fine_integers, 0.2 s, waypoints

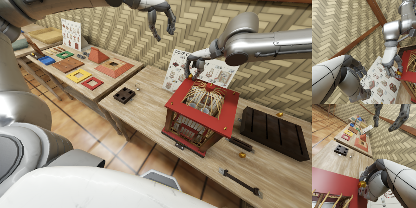R 597 -7 276, -1 -1 -100, 58 81 -2, 15, tips 16 36 134, 27 67 135, 6 67 135, -11 43 66. L 634 150 431, 22 -26 -94, -60 72 -34, 42, tips 14 -22 134, 25 -80 135, 7 -80 135, -11 -80 131. Base. Camera 129 25 584, 61 20 -77, 31 -95 0
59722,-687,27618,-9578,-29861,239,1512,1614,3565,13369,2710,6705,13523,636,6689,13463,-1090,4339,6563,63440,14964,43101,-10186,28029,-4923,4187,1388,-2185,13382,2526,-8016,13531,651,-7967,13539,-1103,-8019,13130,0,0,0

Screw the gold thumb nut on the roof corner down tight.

59692,-531,27706,-15818,-27113,122,33,1811,6051,12422,2332,5215,12973,598,5477,12954,-1091,4440,6261,63453,14927,43094,-10190,28022,-4922,4194,1344,-2185,13377,2528,-8020,13529,651,-7964,13543,-1106,-8079,13127,-7,0,-2
